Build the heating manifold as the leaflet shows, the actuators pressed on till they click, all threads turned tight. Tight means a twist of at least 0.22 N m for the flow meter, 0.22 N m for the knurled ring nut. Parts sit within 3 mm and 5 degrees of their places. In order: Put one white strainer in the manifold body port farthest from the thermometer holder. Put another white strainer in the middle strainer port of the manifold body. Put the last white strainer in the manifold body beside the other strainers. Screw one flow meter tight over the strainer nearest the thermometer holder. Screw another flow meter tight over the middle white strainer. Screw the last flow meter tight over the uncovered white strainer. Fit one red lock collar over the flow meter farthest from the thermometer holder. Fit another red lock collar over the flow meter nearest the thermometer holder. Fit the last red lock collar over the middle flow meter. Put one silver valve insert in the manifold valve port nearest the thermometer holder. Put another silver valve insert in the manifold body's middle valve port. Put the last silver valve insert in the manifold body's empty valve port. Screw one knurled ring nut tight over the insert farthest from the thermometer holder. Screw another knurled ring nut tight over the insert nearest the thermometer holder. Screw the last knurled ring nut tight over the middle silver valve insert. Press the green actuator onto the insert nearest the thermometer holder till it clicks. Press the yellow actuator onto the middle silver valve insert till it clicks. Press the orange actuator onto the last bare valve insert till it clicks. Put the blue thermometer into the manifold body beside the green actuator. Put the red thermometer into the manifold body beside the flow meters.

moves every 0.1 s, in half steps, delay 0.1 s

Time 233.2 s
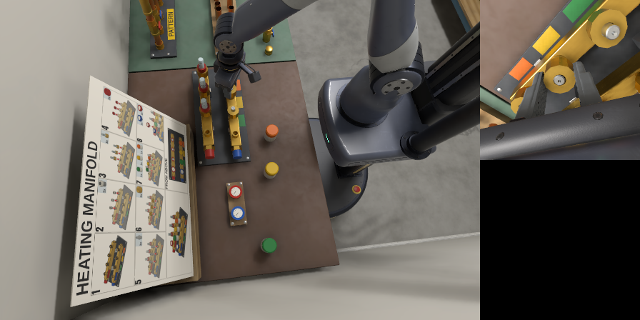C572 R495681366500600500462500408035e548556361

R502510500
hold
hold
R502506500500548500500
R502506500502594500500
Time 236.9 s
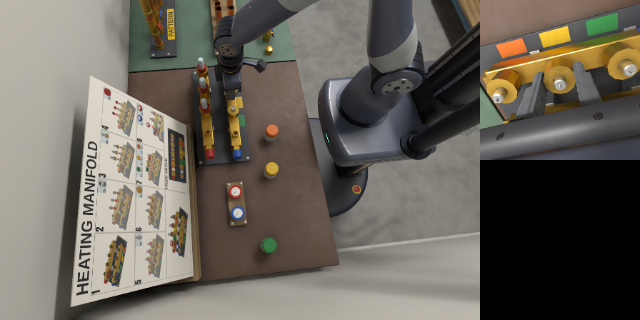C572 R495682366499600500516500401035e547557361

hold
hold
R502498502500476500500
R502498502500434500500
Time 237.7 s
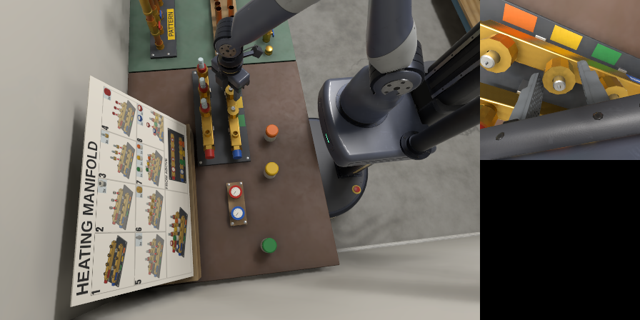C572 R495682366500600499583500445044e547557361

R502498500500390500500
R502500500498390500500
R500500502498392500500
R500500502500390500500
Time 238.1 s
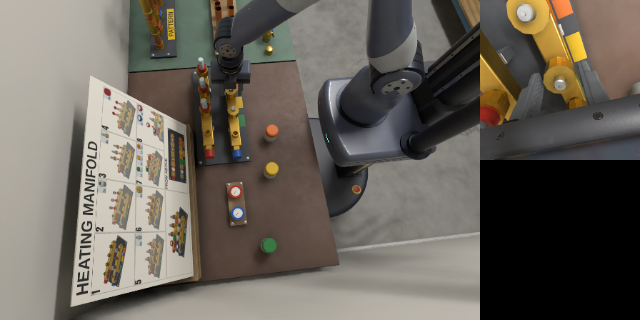C572 R495682366500600499597500523044e547557361

R502498500500392500500
R502498500500390500500
R502498500500390500500
R502500500500392500500
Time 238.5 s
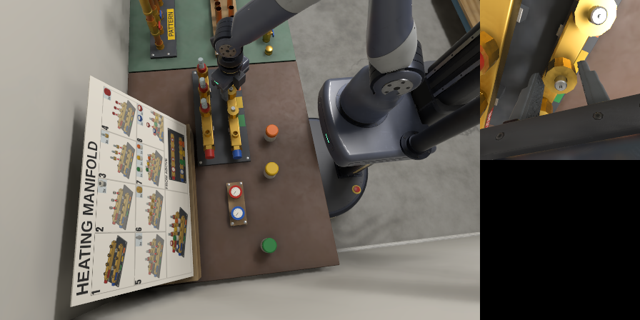C572 R495682366500600500550500587044e547557361

R502500502500394498500
R500500502498390498500
R500498500498390500500
R502498500500390500500
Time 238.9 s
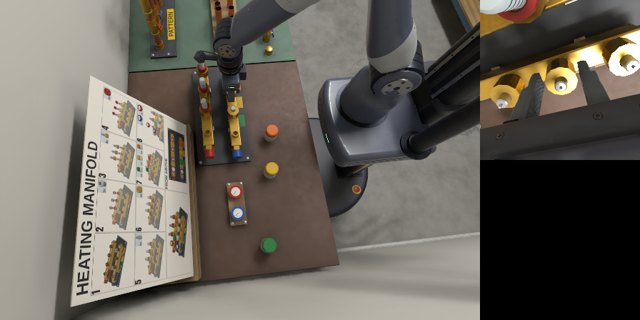C572 R495682366500600500473500596044e547557361

R502498500500390500500
R500500502498392500500
R500500502498392500500
R502498500500390500500
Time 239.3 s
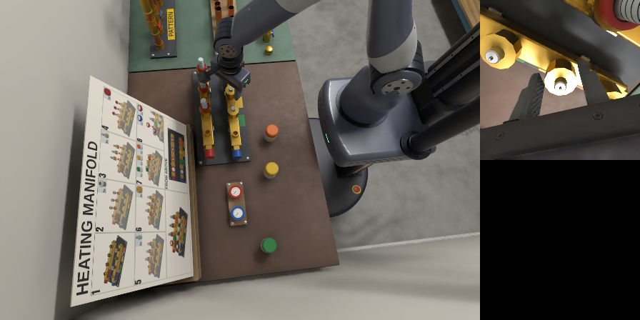C572 R495682366500600500411500546044e547557361

R502498500500400500500
R500500500500418500500
R500500500500444500482
hold
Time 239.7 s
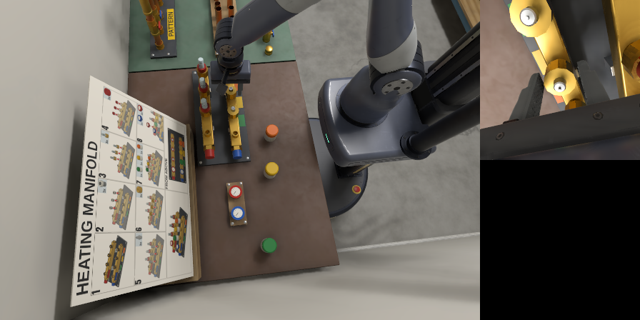C572 R495682366500600501401500487044e547557360

R502498502500494500500
hold
hold
hold
R500498502500524500491
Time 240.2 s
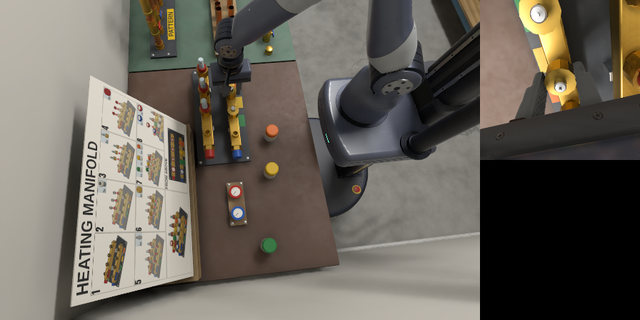C572 R495682366500600501401500484034e547557360

R500498502500568502500
R500498502500600502500
R500498502500608502500
R502498502502608502500
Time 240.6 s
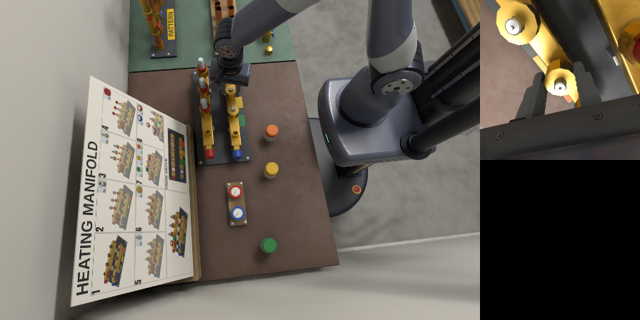C572 R495682366500600500407500536034e547557361

R502498502502610500500
R502498500502608500500
R502498500502610500500
R504498500502608500500
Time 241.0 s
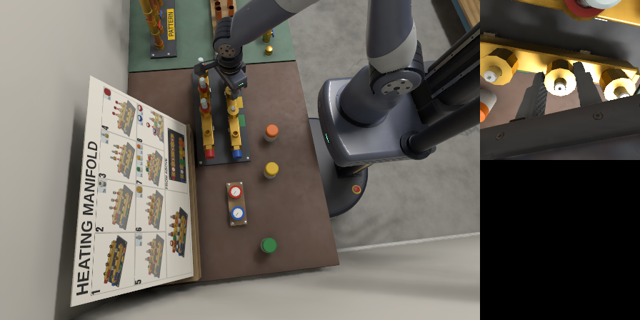C572 R495682366500600500461500592034e547557361

R504498500502610500500
R504498500502610500500
R504498498504608500500
R504498498504608498500
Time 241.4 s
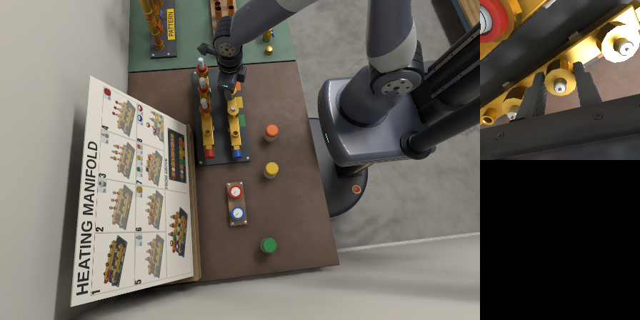C572 R495682366500600499541501591034e547557361

R504498498502610498500
R504498498502610498500
R502498496502608498500
R502498496502608498500
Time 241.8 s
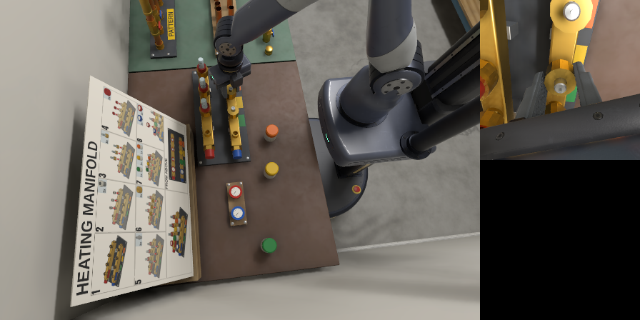C572 R495682366500600499594501533034e547557361

R502498496502608498500
R502498496500608498500
R500498496500610498500
R500498496500612498500
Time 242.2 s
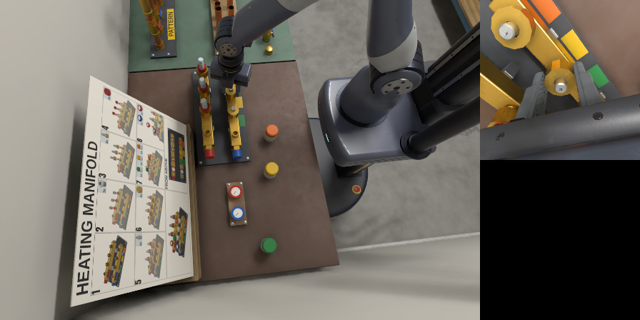C572 R496682366499600500589500455034e547557361

R500500496500610498500
R500500496500600500500
R498500496500582500500
R498498496500554500500
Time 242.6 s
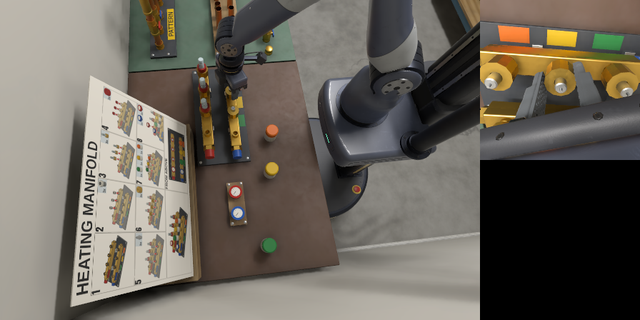C572 R496682366500600500533500406034e547557361

R498498498500524500500
R498498498500506500500
hold
hold
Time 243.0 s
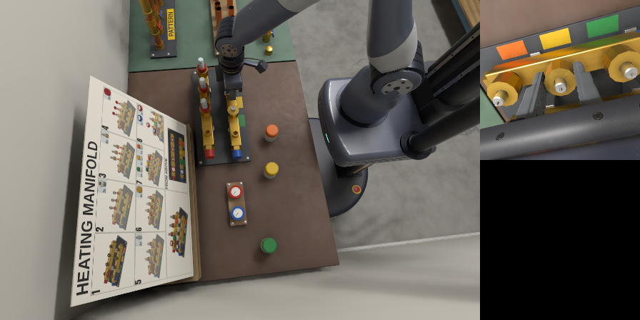C572 R496682366500600500515500401034e547557361

R498498498500500500510
hold
hold
hold
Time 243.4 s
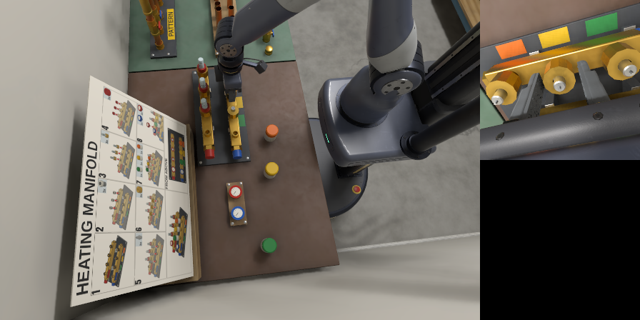C572 R495682366499600500515500401044e547557361

R502500500500474500500
R502500500500432500500
R502500500498402500500
R500500500498392500500
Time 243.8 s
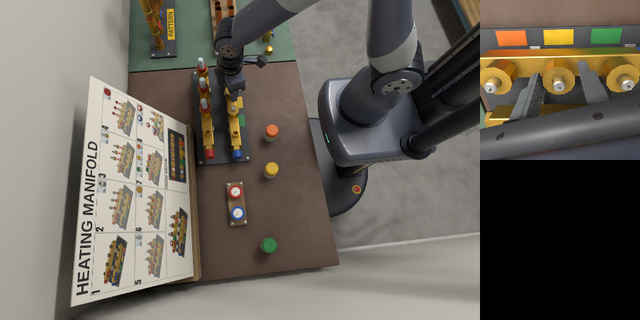C572 R495682366500600499555500416044e547557361

R500498502500390500500
R502498500500392500500
R502498500500392500500
R502500500500390500500
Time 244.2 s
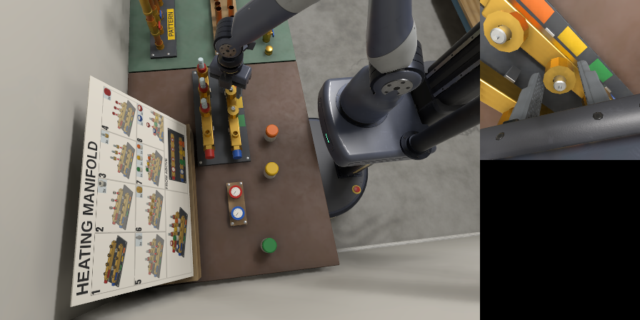C572 R495682366500600500598500482044e547557361

R500500500498390500500
R500500500498390498500
R502498502500392500500
R502498500500390500500
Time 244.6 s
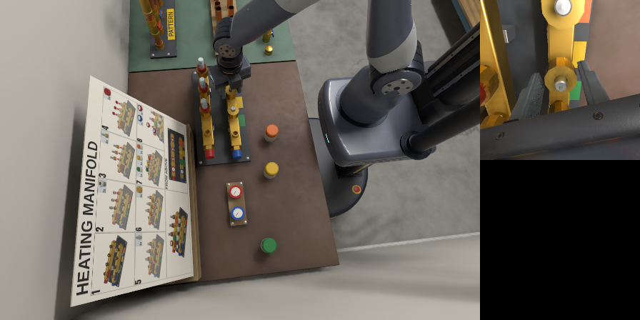C572 R495682366500600500581500559044e547557361

R502498500500390500500
R500500500498392500500
R502500502498390500500
R502500502500392500500
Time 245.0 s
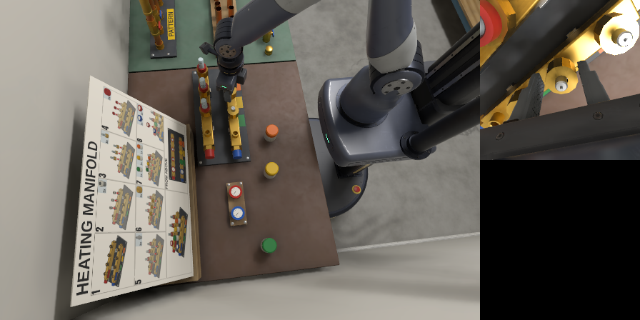C572 R495682366500600500513500599044e547557361

R502498500500390500500
R500498500500392500500
R500498500500394500500
R502500500500390500500
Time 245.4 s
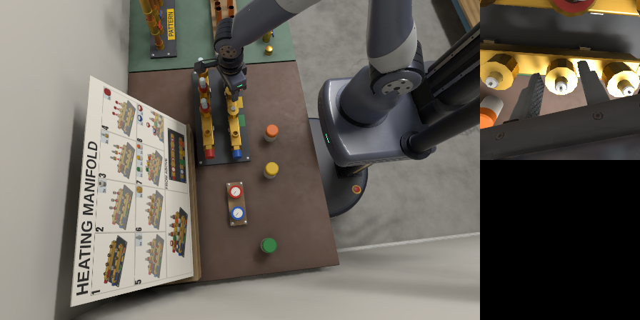C572 R495682366500600501436499577044e547557360

R502500502500392500500
R502498502498392500500
R500498502498398500500
R500500500500418500500
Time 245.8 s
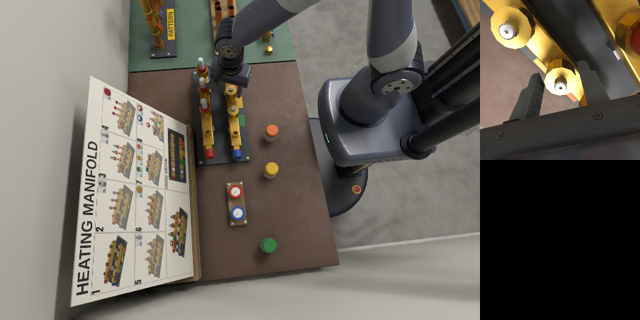C572 R495682366499600500400499509044e547557361

R502500500500446500482
R502498500500474500500
hold
hold
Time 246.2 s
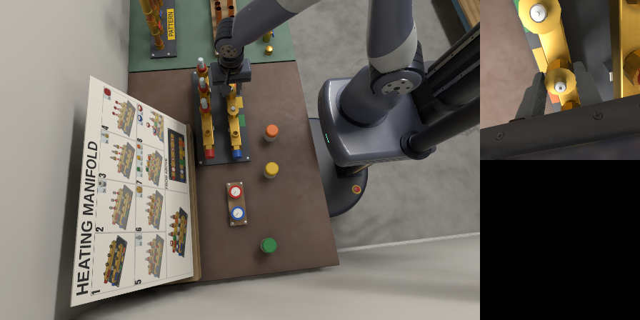C572 R495682366500600500401500484035e547557361

hold
hold
R500500500500524500500
R500500500500568500500
R502500500502598500500
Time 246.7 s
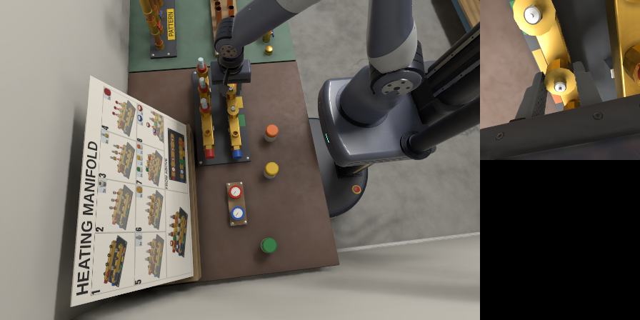C572 R495682366500600500400500506034e547557361

R502500500502608500500
R502500500502608500500
R502500500500610500500
R502500500502608500500
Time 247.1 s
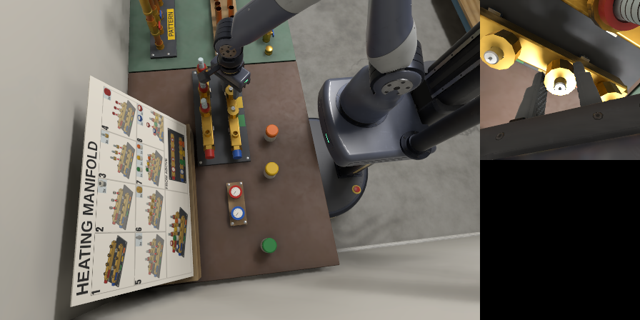C572 R495682366500600500437500577034e547557361

R502500500502606500500
R504500500502608500500
R504500500502610500500
R504500500502610500500
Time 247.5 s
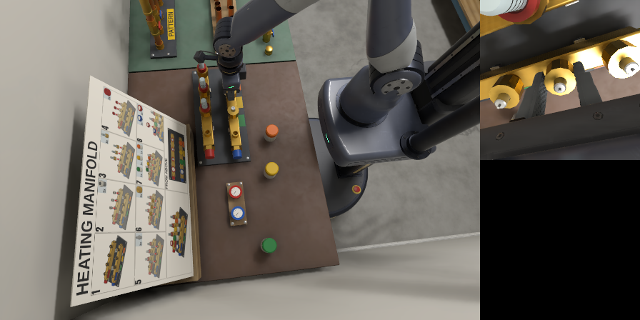C572 R495682366500600500512500599034e547557361

R504500498502608500500
R504500498502608500500
R504500498502610500500
R504500498502610498500
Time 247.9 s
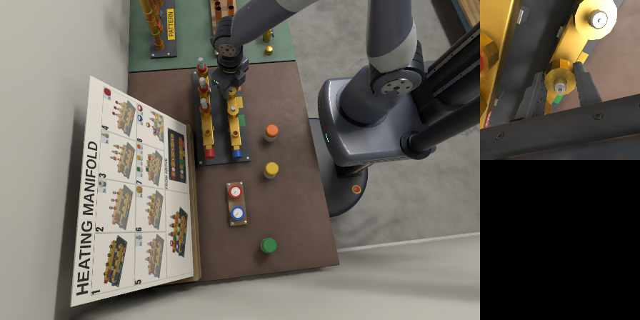C572 R495682366500600499580501560034e547557361

R504500498502608498500
R502500498502608498500
R502500496502610498500
R502500496502608498500
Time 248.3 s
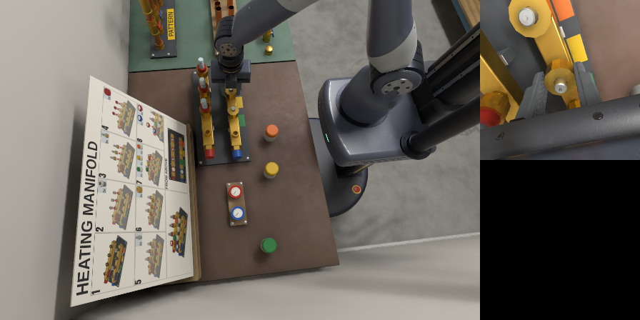C572 R495682366499600499599500483034e547557361

R502500496500610498500
R502500496500610498500
R500500496500608500500
R500500496500600500500
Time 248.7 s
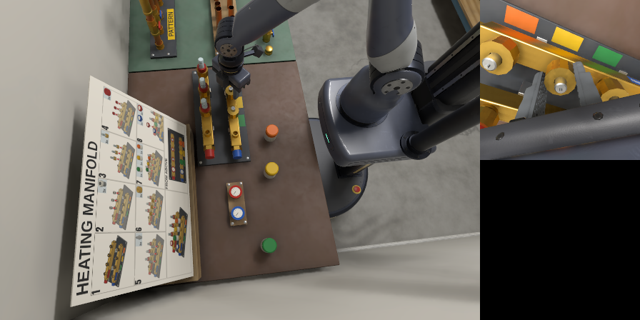C572 R496682366500600500555500417034e547557361

R500500498500582500500
R500500498500556500500
R500500498500524500500
hold
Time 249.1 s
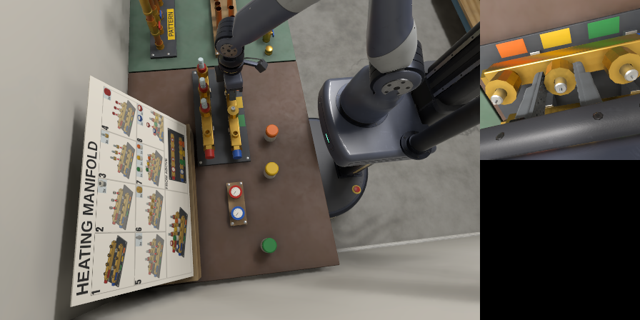C572 R496682366499600500517500401034e547557361

hold
R500500498500500500510
hold
hold
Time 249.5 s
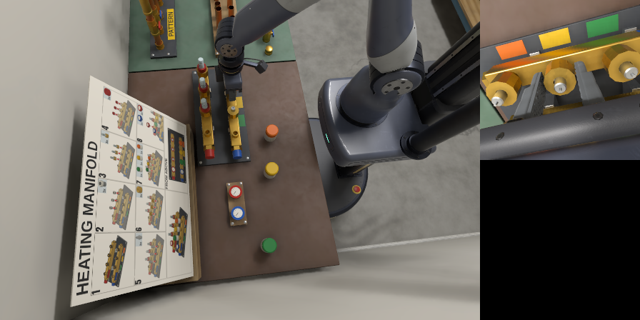C572 R496683366499600500516500401044e547557361

hold
R500498500500492500500
R500498500500454500500
R502500500500414500500
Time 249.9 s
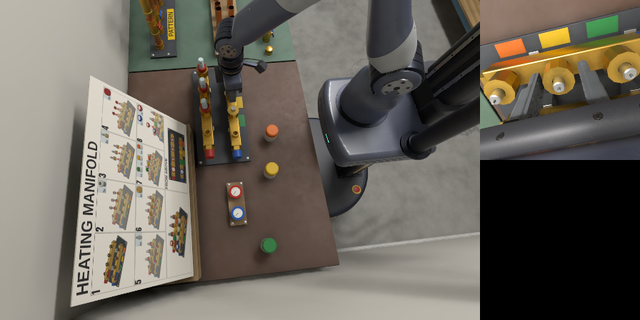C572 R495682366500600500530500405044e547557361

R502500502498396500500
R502498502498394500500
R500498500500392500500
R500500500500392500500
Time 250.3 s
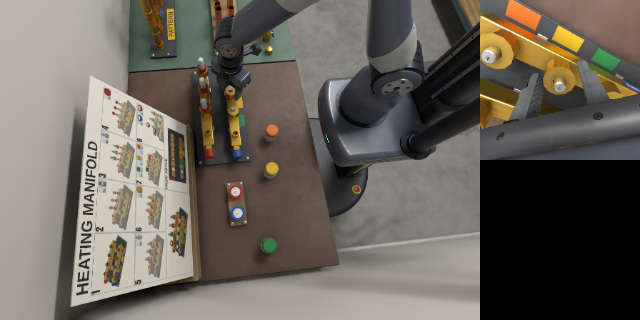C572 R495682366500600500589500454044e547557361

R502500500500390500500
R502498502498390500500
R502498500498390500500
R500500500500390500500
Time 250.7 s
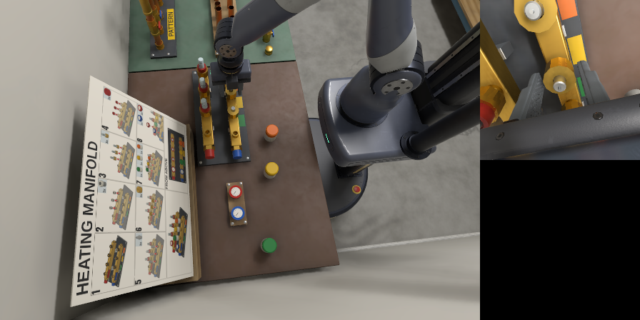C572 R495682366500600499594500533044e547557361

R502500500500392500500
R502498500500390498500
R502498502500392500500
R500500500498390500500
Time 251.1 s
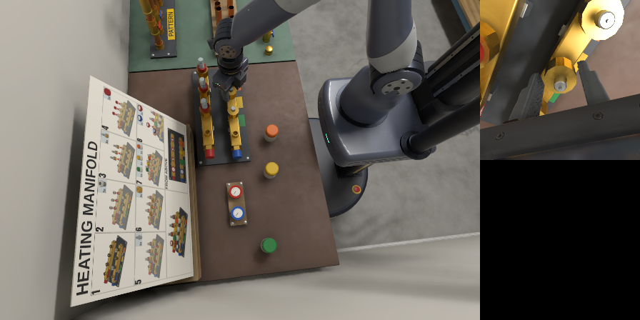C572 R496682366500600500541500591044e547557361

R502500500498392500500
R502498500500392500500
R502498502500392500500
R500500502500392500500
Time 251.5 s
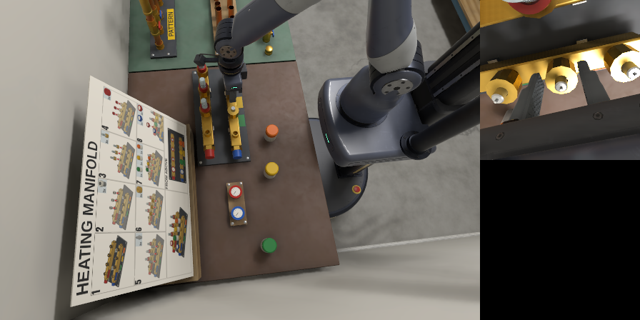C572 R496682366500600500461500592044e547557361

R500500502500392500500
R502498500500390500500
R502498500498390500500
R500500500498392500500
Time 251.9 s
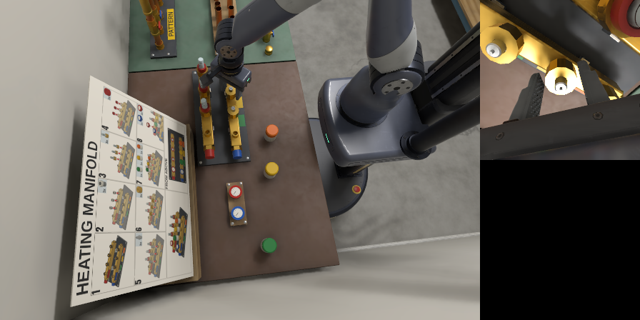C572 R496682366500600500407500536044e547557361

R500500500500408500500
R502498500500430500482
R502498500500460500500
R502500502500486500500
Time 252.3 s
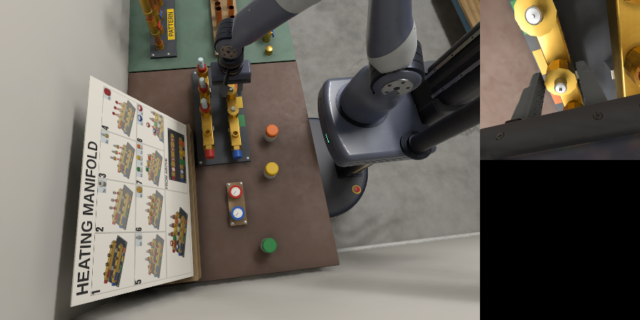C572 R495682366500600500401500485035e547557361

hold
R502500502500508500500
R502500502500548500491
R502500502500592500500
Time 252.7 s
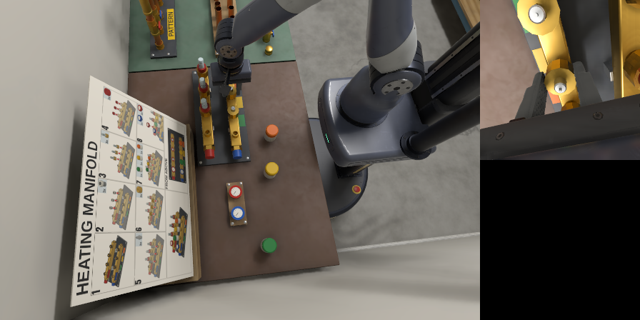C572 R495682366500600500400500498034e547557361

R502500502502612500500
R502500502502618500500
R502500502502616500500
R504500502502618500500
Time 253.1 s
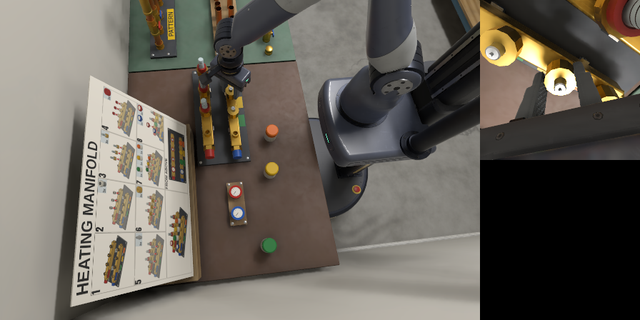C572 R495682366500600500431500573034e547557361

R504500500502618500500
R504500500502618500500
R504500500502616498500
R504500500502616498500
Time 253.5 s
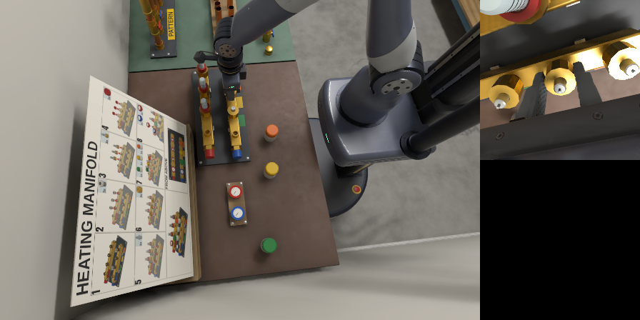C572 R495682366500600500510500600034e547557361

R504500500502620498500
R504500498502618498500
R504500498502618498500
R504500498502616498500
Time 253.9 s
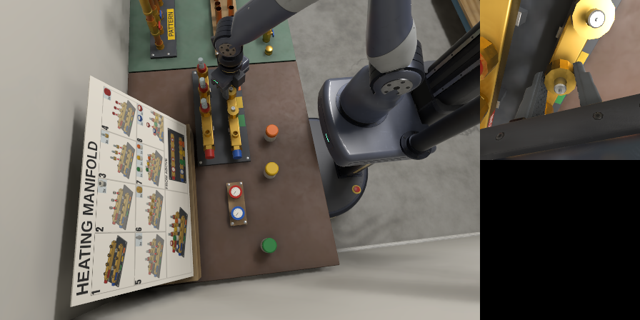C572 R495683366500600499583501556034e547557361

R504500498502616498500
R504500496502614498500
R504500496502606498500
R502500496500592498500
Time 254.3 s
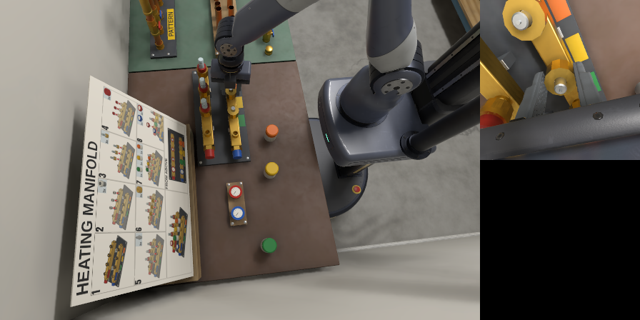C572 R495683366499600500597501477034e547557361

R502500496500572498500
R502500496500550498500
R502500496500530498500
hold
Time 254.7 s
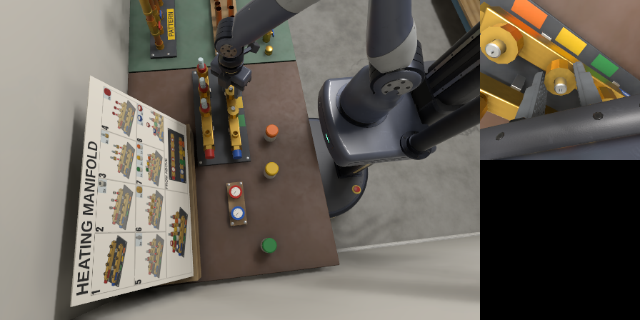C572 R496683366500600500583500444035e547557361

hold
R502500496498506500513
hold
hold
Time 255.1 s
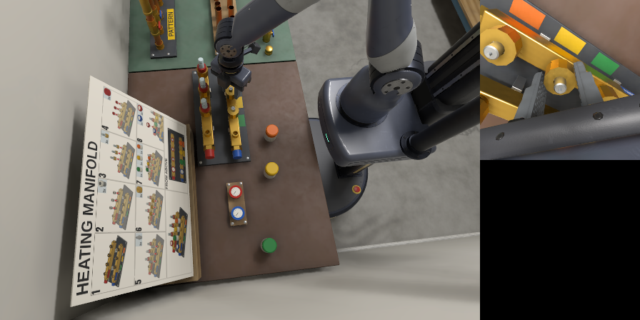C572 R496683366500600500582500443045e547557361

hold
hold
hold
R500482502
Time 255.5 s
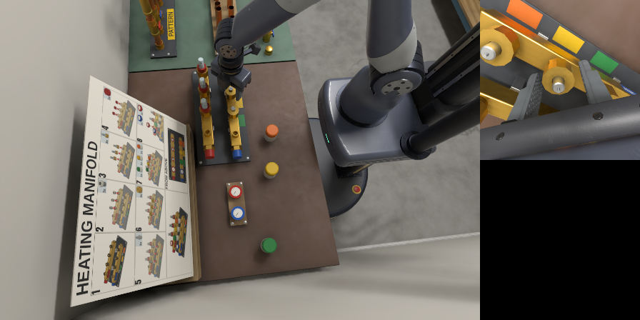C572 R496683366500600499581500442048e547557361

R502462498
R505440484500494500500
R510430463500486500500
R518444429500470500500
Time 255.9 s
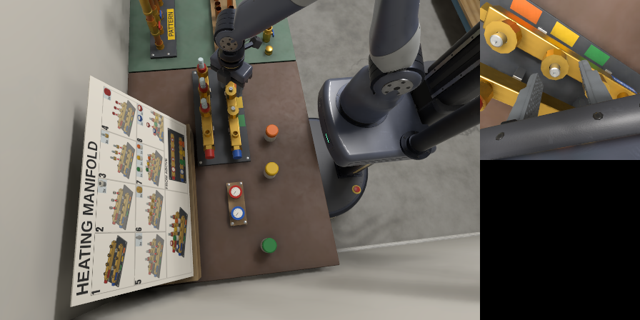C572 R496671362500600500584500446048e555552358

R527470399500454500500
R530488382500440500500
R532498378500432500500
R532506380498426498500
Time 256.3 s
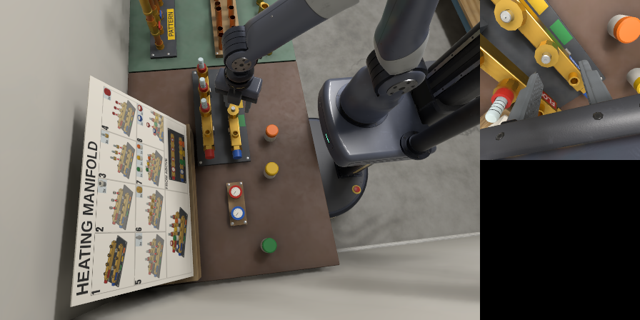C572 R502667338500600500599500484048e561549349

R532508380498420498511
R532510380498416500500
R530512380498414500500
R530512380498412500500
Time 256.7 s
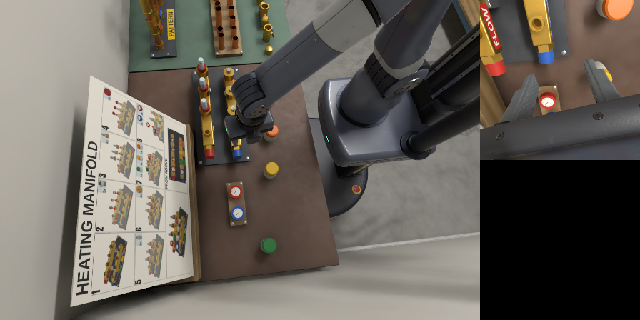C572 R509669312500600500590500543059e562550338

R530512380498412500500
R530514380498416500500
R530516378498418498500
R530516382500424498500
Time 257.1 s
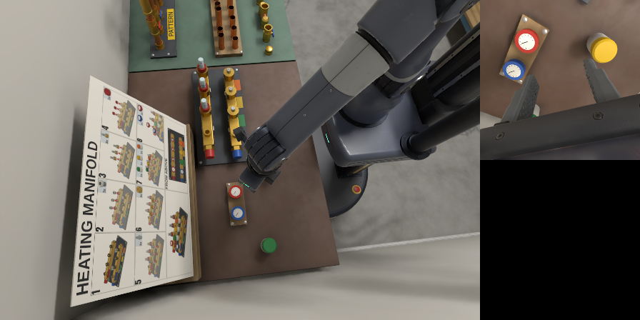C572 R516672286500600500547500588059e562554325

R530518380500426500500
R530520382498436500500
R528524386498444498500
R523530405498462500500
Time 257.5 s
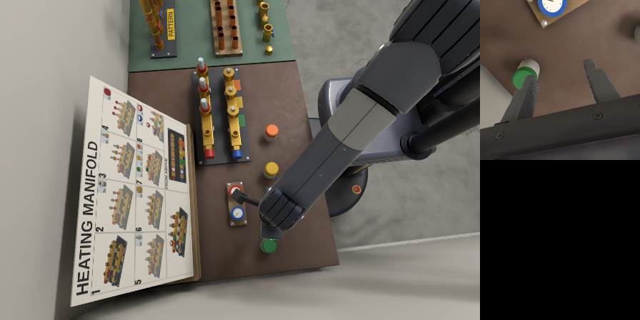C572 R523677261500600501500499600059e562562310

R520534423498476500500
R514530453
R505524480
R502514496498500500500
